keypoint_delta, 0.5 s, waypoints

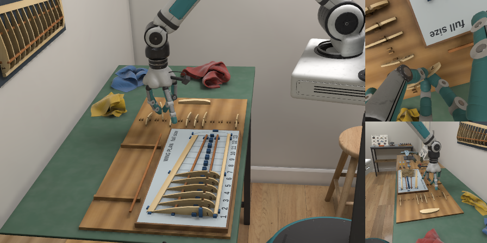R -106 750 1558, 0 100 0, -99 0 -11, 2, tips 0 -8 146, 98 -32 141, 6 7 147, -6 7 147, -95 -31 143. Base. Camera 840, -2 46 89, 100 5 0

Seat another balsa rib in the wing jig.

R541500417494499505506499494t500507496i494501504m494493495r506493495l503501501 B499500500
